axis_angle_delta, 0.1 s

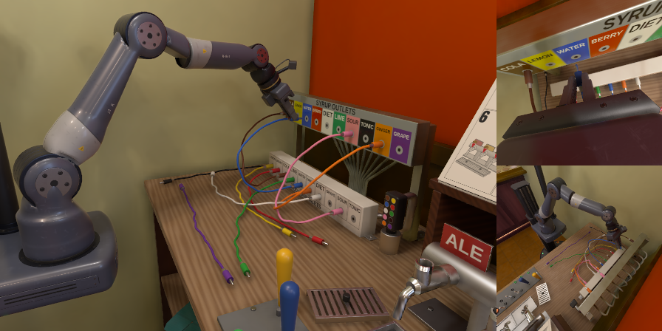R 745 149 1123, 61 0 -79, 0 -100 0, 13. Base. Camera 164 -813 1335, 38 86 -32, 91 -41 0

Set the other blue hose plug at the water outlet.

position: 0.5 -0.2 -0.1; rotation: 0.36 -0.23 -0.90 0.3; gripper: 0.0
base: 0.0 0.0 0.0
